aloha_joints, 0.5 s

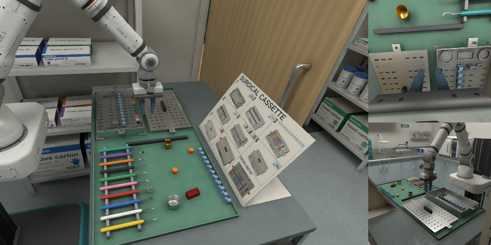R joints -7 30 108 0 42 95, 567 62 94, 0 0 -100, -100 -3 0, 26. Torso joints 533. Base. Camera 436 -720 640, 28 75 -60, 95 -29 10
[-0.122, 0.532, 1.880, -0.002, 0.727, 1.667, 0.24, 0.533, 0.000, 0.000, 0.000]

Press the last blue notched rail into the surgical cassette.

[0.071, 0.666, 1.628, -0.001, 0.845, 1.465, 0.24, 0.533, 0.000, 0.000, 0.000]
